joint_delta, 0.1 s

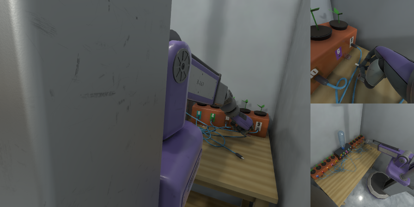R joints 13 72 121 -39 -48 104, 708 -226 40, 40 5 -91, 4 -100 -4, 0, tips 16 38 105, 19 57 103, 7 32 70, -8 29 63, -18 30 57. Torso joints 705. Base. Camera -294 -174 444, 89 35 -30, 38 -92 5

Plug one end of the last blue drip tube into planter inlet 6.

R487500527475464558501t505527478i506478480m500499500r500500500l501500500 B500500500
